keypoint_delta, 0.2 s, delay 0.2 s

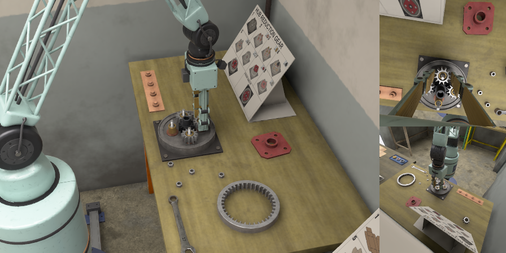R 25 1062 1280, 0 100 0, 21 0 -98, 55. Camera 1938, -1 65 76, 100 1 0

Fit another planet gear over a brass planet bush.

R499507500501500496499500505
